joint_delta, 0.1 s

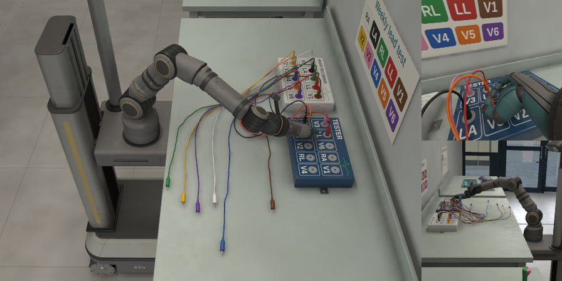R joints 23 28 -13 82 75 45 -25, 621 -177 919, 45 65 -62, 83 -56 2, 0, tips 18 31 90, 17 46 89, 6 36 55. Torso joints 358. Base. Camera 332 -1189 1917, -1 69 -72, 100 1 -1

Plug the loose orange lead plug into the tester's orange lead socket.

R500499499499497502504510t496492501i498510502m500500505 B500500500
